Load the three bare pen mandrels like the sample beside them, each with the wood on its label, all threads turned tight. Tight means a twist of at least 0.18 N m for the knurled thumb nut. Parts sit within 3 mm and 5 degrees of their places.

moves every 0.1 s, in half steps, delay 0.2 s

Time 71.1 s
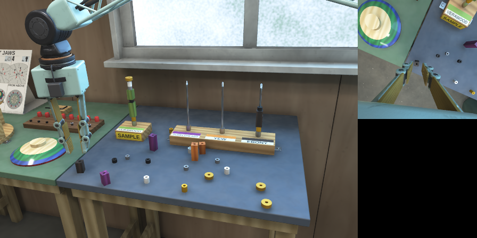C524 R419607453501600500600499501034e528487426

R498538501500504503500
R500552500
R500550500
R500540500
R498524501500500500480
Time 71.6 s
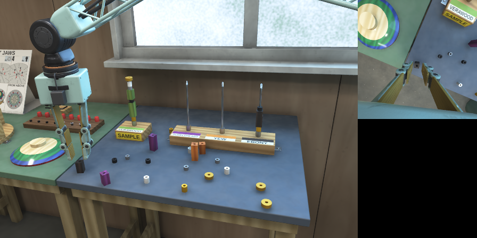C524 R419614453500600500600500499034e527489427

R500510500
R500506500
hold
hold
hold
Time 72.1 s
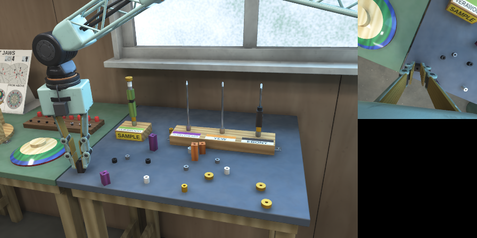C524 R419620453500600500600500499019e526493427

R500500500500500500492
hold
hold
R506478501
R515458503
R545446510500502500500
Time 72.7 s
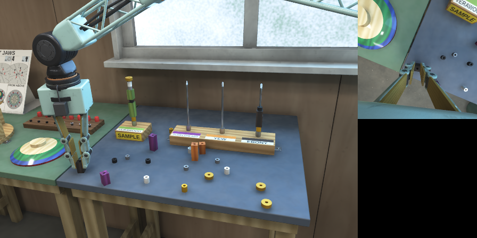C524 R419620453500600500600500499019e526493427

R575452516500504500500
R593454519499506498500
R598454518499506496500
R601458518498506494500
R602458520498506494500
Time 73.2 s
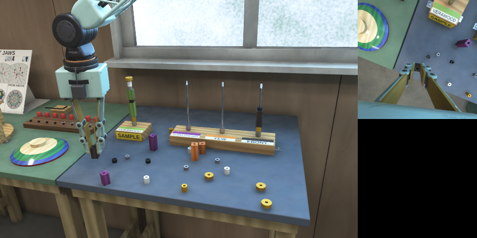C524 R434609456497600501600503497019e536468428

R600458521498506494500
R597460521499506493500
R597460521499506493500
R599460519501506494500
R600458521501506494500
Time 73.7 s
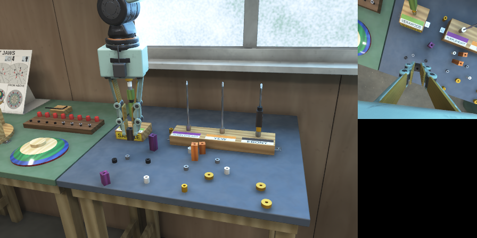C524 R462597461497600500600503491019e554442431

R599458519498506494500
R597460521498506494500
R597460521499506493500
R597460521499506493500
R597460521501506494500
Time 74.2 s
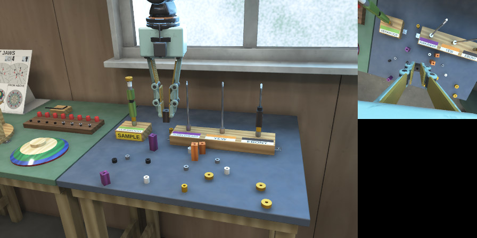C524 R489586467497600500599503485019e573423433

R599460522499506496500
R600460521499506496500
R599460522498506494500
R596460519499506493500
R597460521499506493500
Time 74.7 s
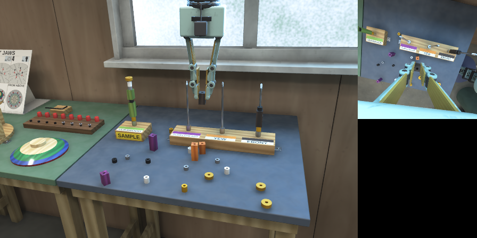C524 R517575472497600500598503479019e594407433

R597460521501506494500
R597462521499506496500
R595464520499506496500
R582480518
R567498515499502493500
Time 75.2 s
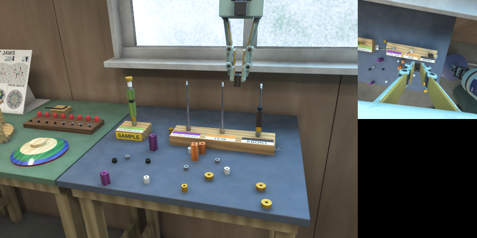C524 R544564478497600500596503473019e615395432

R543510511
R526512507
hold
R501502502
hold
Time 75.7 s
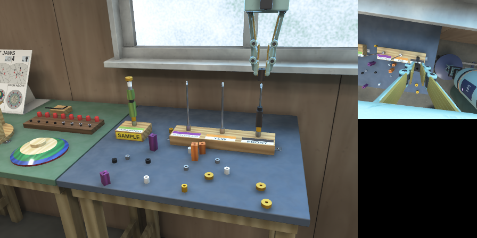C524 R561563481499600499596501471019e624392432

hold
R498510501
R498520501
R498526501
R500528500501502502500
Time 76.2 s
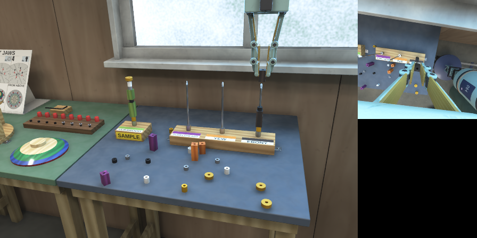C524 R561564481500600500596500471019e623392432

R502544499
R500562500
R501566502
R500556500
R500538500
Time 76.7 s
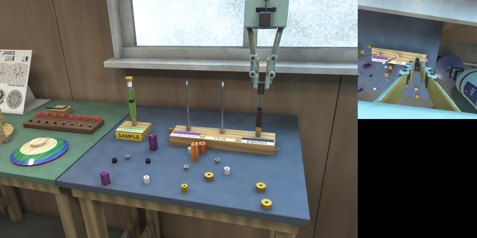C524 R561576481500600500596500470019e617397438

R500522500501500502514
R500510500
hold
hold
hold
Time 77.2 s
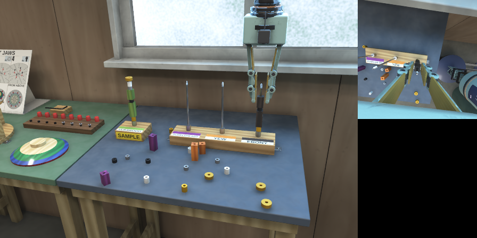C524 R561585481500600500596500470033e611401442

hold
R496498483
R488496461
R479496437
R470500426500498500495
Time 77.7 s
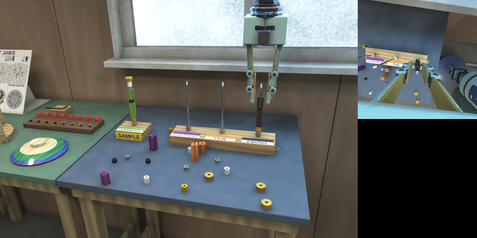C524 R560585480499600500595500470033e611401441

R451518434
R432538452
R423554470
R421556477
R424556483
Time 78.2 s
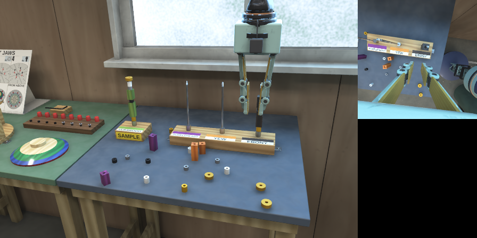C524 R549589463500600501596500471028e601403433

R426554483
R439546486
R451536488
R466524494
R479516497
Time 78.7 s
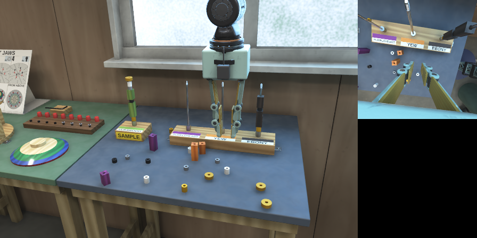C524 R529603458502600500596498471028e581416433

R489506499
hold
hold
R501516502
R500532500
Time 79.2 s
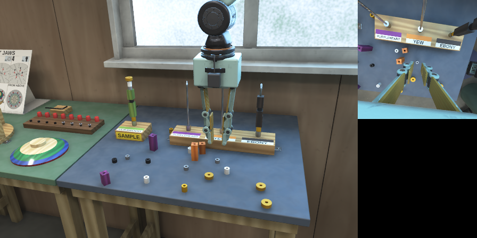C524 R524607457500600500596500471028e577419434

R500548500
R500554500
R500550500
R498540501
R500526500
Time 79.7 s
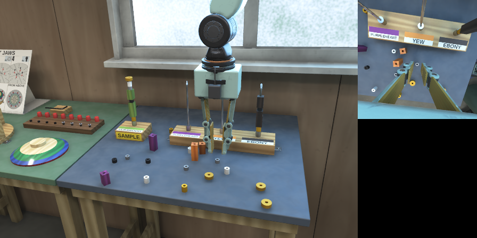C524 R524617457500600500596500471028e571426436

R500518500500500500481
R502508499
R500504500
hold
hold
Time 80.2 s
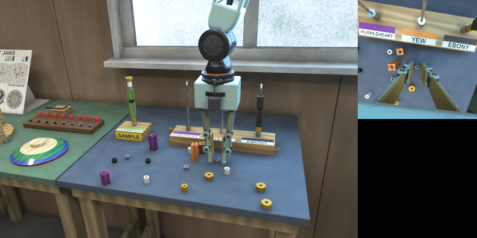C524 R524624457500600500596500471025e567431438

hold
R500500500500500500494
hold
hold
R500482500
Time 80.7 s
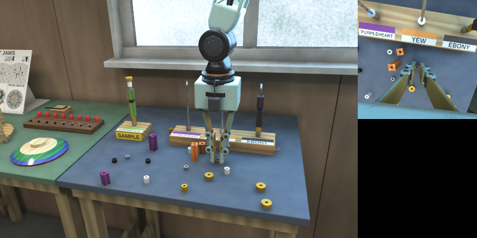C524 R524624457500600500596500471013e567431438

R501460502
R511434507500502500504
R519420513
R532414520
R543418527
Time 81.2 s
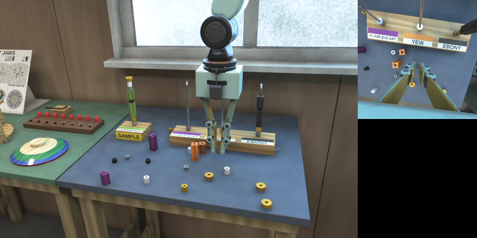C524 R525613458499600500596501470013e572425436

R550420532
R551422533
R552422535
R552424535
R552422535
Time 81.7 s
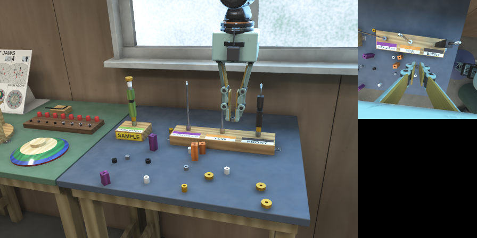C524 R538590466498600500595502470013e593408435

R552424535
R551426533
R548434533
R548460533
R544488531
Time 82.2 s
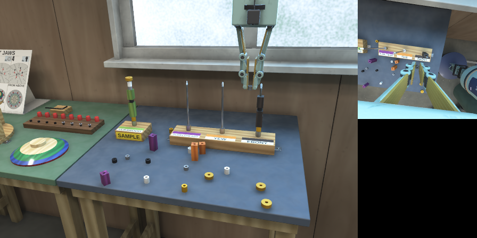C524 R552569475498600500595502470013e615396432

R532504523
R521508513
R509506505
hold
hold
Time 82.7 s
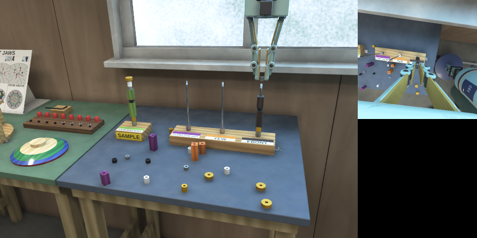C524 R561567481499600499595500470013e622393433

hold
R500510500
R500520500
R500526500
R500526500
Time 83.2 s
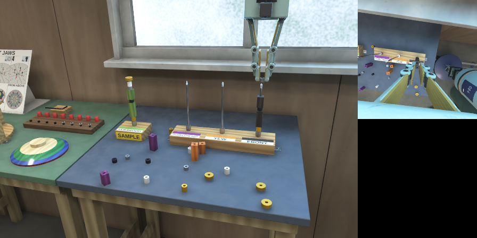C524 R561568481500600500596500470013e621393434

R500534500
R500542500
R501536502
R501524502502498499515
R502510499
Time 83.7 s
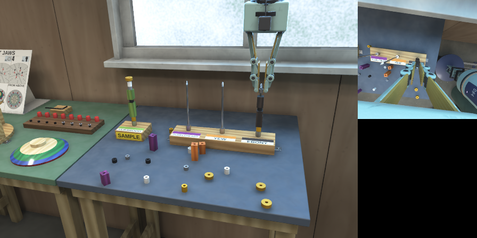C524 R561577481500600500595500470014e616397438

R500504500501500502500
R500500500
hold
hold
R495498481
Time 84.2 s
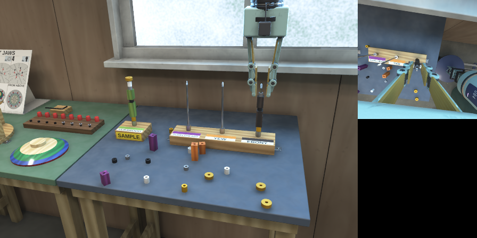C524 R561580481500600500596500471029e614398439

R486496457
R472502435
R462516425
R450538427
R442554436
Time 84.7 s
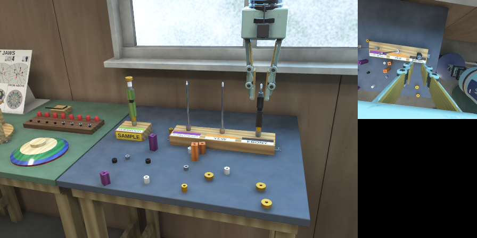C524 R556580470500600501596500471029e612397434

R439564442
R439564442
R440562443
R443558446
R451550453
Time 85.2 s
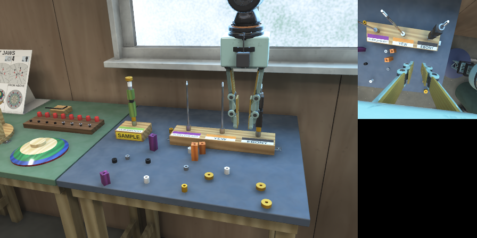C524 R541595453502600501596499471029e593406429

R463540461
R474528475
R483518486
R492508494
hold
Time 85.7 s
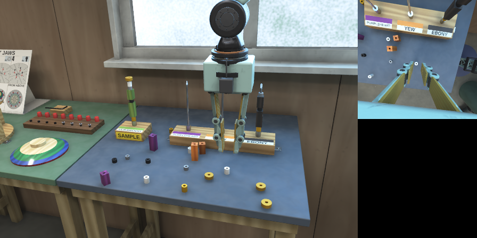C524 R530606442501600501596499471029e578416425

hold
hold
R500514500
R500530500
R498548501
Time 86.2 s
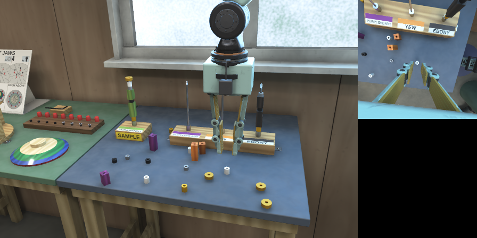C524 R529607442500600500596500471029e578416425

R500552500
R500548500
R500536500
R500526500
R500518500500500503481
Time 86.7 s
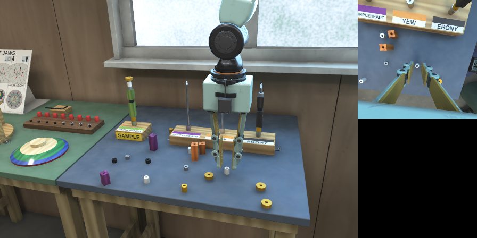C524 R529620442501600500596500471029e569424428

R500508500
R500504500500500500500
hold
hold
R500502500500500500494
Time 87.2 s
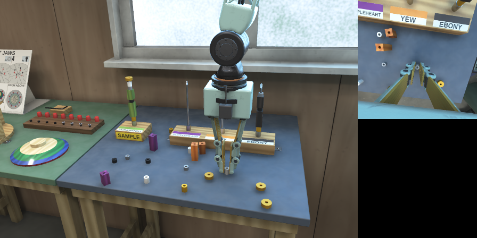C524 R529623442500600500596500471014e567427429

R500502500500500500504
hold
hold
R501482502
R505460506
R518436519
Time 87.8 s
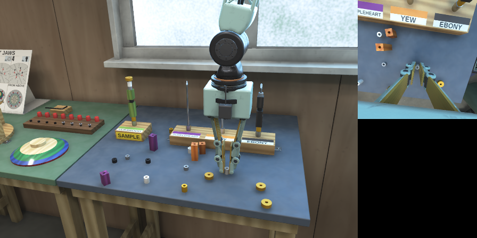C524 R529623442500600500596500471014e567427429

R528426534
R537420545
R539422548
R541422549
R539420551
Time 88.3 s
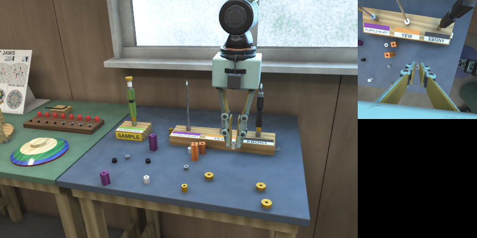C524 R536604450498600500596502471014e582414430

R540420552
R542422551
R542422551
R539420551
R539424551
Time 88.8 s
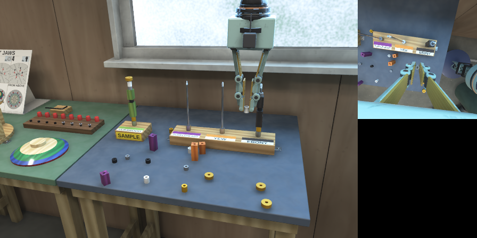C524 R547582464498600499596501471014e604401431

R539432548
R537456548
R533484543
R525504534
R517510520
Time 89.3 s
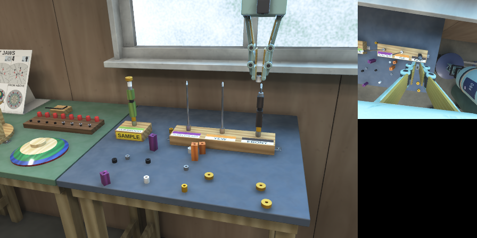C524 R558565477498600499596501471014e622392430

R506506508
R501502502
hold
hold
R500508500
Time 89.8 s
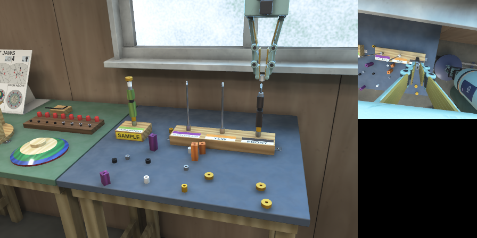C524 R561566481500600500596500471014e622393433

R500518500
R500522500
R500520500
R500524500
R500530500
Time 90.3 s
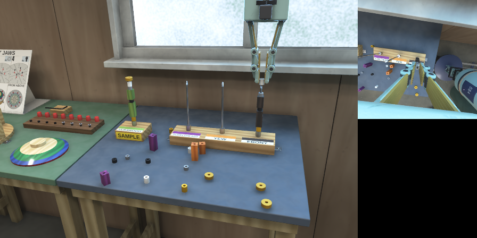C524 R561569481500600500596500471014e621394434

R500526500
R501518502501500502515
R503508500
hold
R500502500
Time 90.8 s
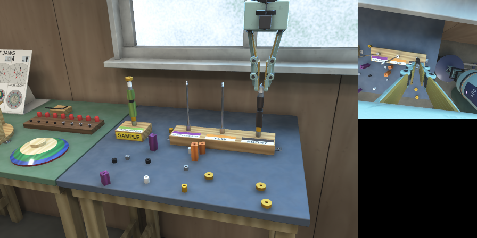C524 R561576481500600500596501471014e617396437

hold
R500500500
hold
hold
hold
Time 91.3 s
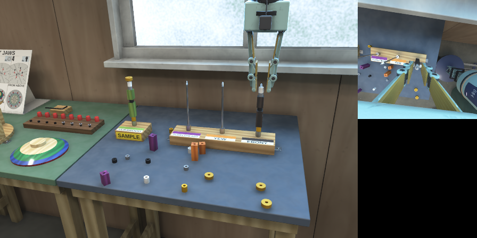C524 R561576481499600500596501471029e617396437

R505498519
R510496534499500498510
R509504521499492498500
R502514490500478500500
R492520450503456500500
R483526420503438500500
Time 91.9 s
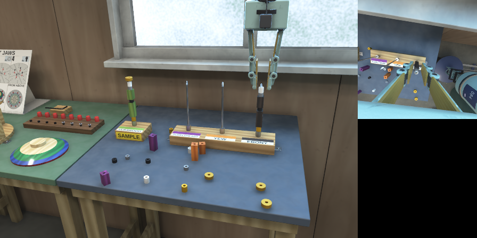C524 R562576485500600499596500473034e617397440

R478528404500428500500
R478528404500426500500
R478526404498426501500
R479526403497428500500
R482528406496428501500
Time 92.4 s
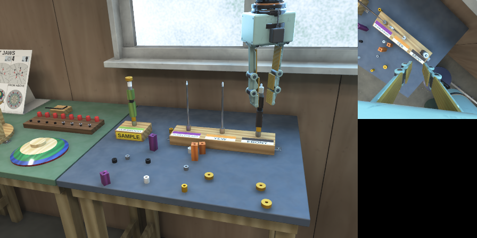C524 R558583465500600501595499531039e610398431

R478528404496428501500
R479528406496428501500
R479530406496428501500
R481538414496428501500
R484546425496430501500
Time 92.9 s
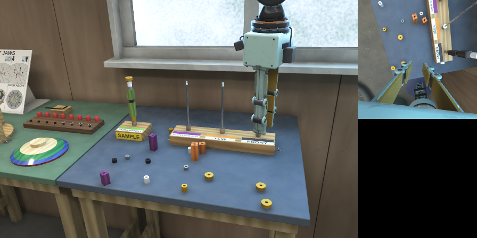C524 R552591438501600502553498585039e600400419

R488554451496438501500
R494552474496448501500
R498542491496464501500
R500526497496480501500
R501510502497492503500
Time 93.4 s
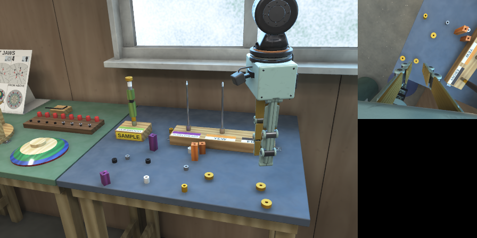C524 R549603422500600502493498600039e586407411

R501502502498498501500
R500500500
hold
R500504500
R500516500
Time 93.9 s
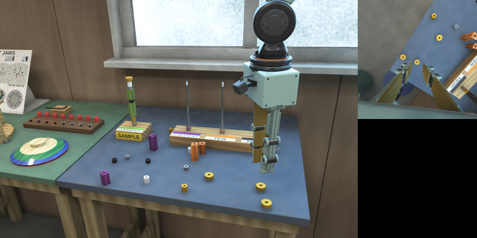C524 R549607421500600500483500599039e583410413

R500530500
R500546500
R500554500
R500550500
R500538500
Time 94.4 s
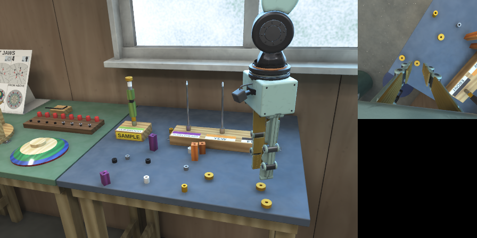C524 R549613421500600500483500599039e577414415

R500526500
R500518500500500500481
R502508499
R500502500
R500502500
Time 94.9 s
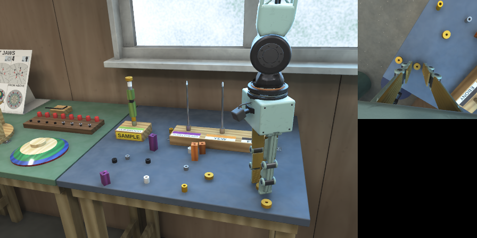C524 R549623421500600500483500599039e568422417

hold
hold
R500500500500500500493
hold
R500500500500500500504
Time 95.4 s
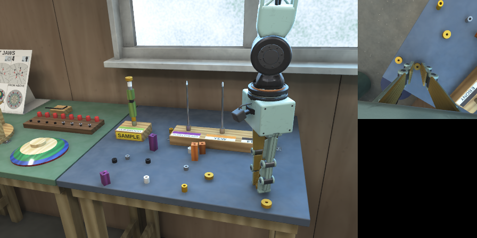C524 R549624421500600500483500599024e568423417

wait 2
R500480503
R500456510500496500500
R507436531500482500500
R510432549500466500500
R513434557499450498500
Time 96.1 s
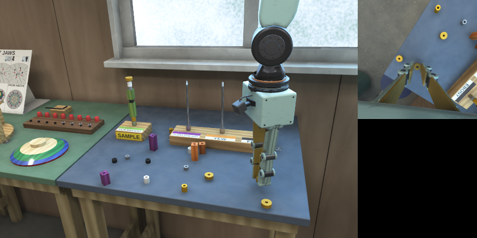C524 R549617423500600500480500598024e572419416

R513440557502438499500
R513442559502434499500
R513442559503434497500
R513442559503432497500
R512442558503432497500
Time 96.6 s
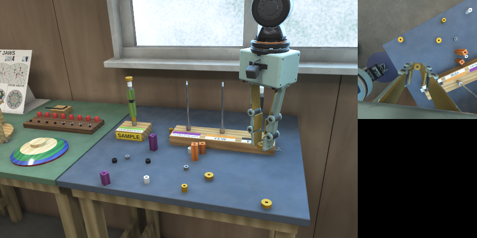C524 R552599439499600499433500574024e591406423

R512442558502434499500
R512442558502434499500
R513442559503434497500
R512442558504432499500
R512444558503434497500
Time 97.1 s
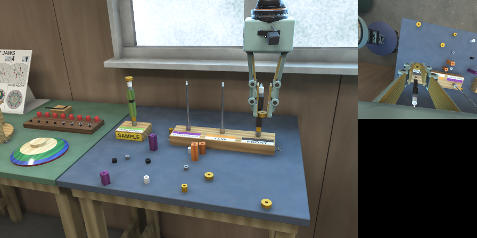C524 R555583455499600499402499518024e608398427

R511442561502434499500
R513442562502432499500
R511454561502440499500
R510478556503458497500
R508500548503474497500
